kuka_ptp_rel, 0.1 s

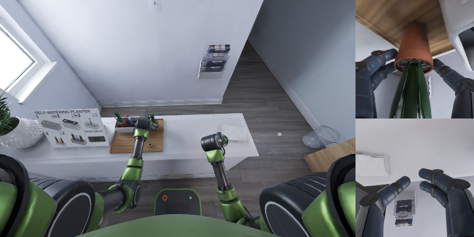R joints -14 -17 126 -46 -91 -73, 447 -227 170, 50 0 -87, 0 100 0, 13, tips 0 -16 145, 12 15 146, -12 15 146. L joints -3 3 92 -20 -50 -111, 612 181 82, 37 -33 -87, 66 75 0, 51, tips 0 34 145, 12 -34 146, -12 -34 146. Torso joints 816. Base. Head 0 56. Camera 104 0 910, 56 0 -83, 0 -100 0

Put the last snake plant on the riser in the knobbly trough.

R: GRIP(13.9)
L: PTP_REL {A1 0.24, A2 0.07, A3 2.54, A4 0.42, A5 -2.70, A6 -0.43}
L: GRIP(36.4)
